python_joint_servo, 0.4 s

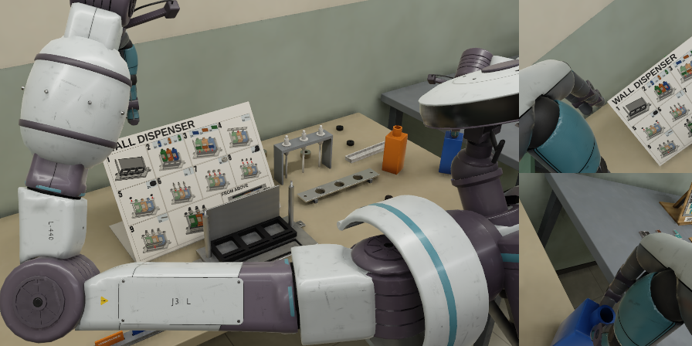R joints 122 78 -82 118 55 -94 85, 680 -493 945, 0 -1 -100, 67 -75 1, 8, tips 21 38 153, 24 77 154, 9 54 81. L joints 114 66 -24 109 80 -115 30, 597 450 1261, 0 0 -100, -100 0 0, 119, tips 21 14 152, 30 -130 154, 6 -130 154. Torso joints 317. Base. Camera -361 625 1671, 77 -36 -52, -44 -90 -2
right.servo_j([2.137, 1.362, -1.433, 2.055, 0.959, -1.632, 1.482])
right.gripper.move(0.008)
right.move_thumb(0.021, 0.038, 0.153)
right.move_index(0.024, 0.077, 0.154)
right.move_middle(0.009, 0.054, 0.081)
left.servo_j([1.987, 1.159, -0.411, 1.911, 1.393, -2.009, 0.530])
left.gripper.move(0.119)
left.move_thumb(0.021, 0.014, 0.152)
left.move_index(0.030, -0.130, 0.154)
left.move_middle(0.006, -0.130, 0.154)
torso.move(0.317)
base.move(0.000, 0.000, 0.000)

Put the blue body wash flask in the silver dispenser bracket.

right.servo_j([2.155, 1.358, -1.406, 2.051, 0.981, -1.664, 1.461])
right.gripper.move(0.000)
right.move_thumb(0.022, 0.051, 0.149)
right.move_index(0.025, 0.065, 0.151)
right.move_middle(0.009, 0.055, 0.078)
